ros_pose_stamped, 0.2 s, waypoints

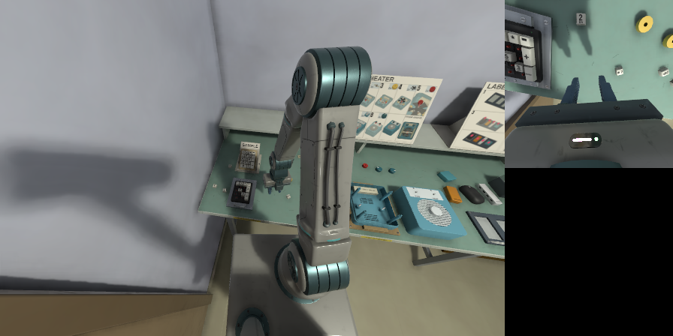R 387 51 74, 0 0 -100, 18 -98 0, 37. Base. Camera -3 151 766, 60 1 -80, 1 -100 0
pose: {position: {x: 0.3869, y: 0.0511, z: 0.0744}, orientation: {x: 0.996, y: 0.092, z: -0.001, w: 0.001}}
gripper: {position: 0.0370}
base: {forward: 0.0000, left: 0.0000, turn_left: 0.000}

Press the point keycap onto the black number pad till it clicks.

pose: {position: {x: 0.3925, y: -0.0199, z: 0.0559}, orientation: {x: 0.984, y: 0.177, z: -0.001, w: 0.001}}
base: {forward: 0.0001, left: 0.0000, turn_left: 0.000}
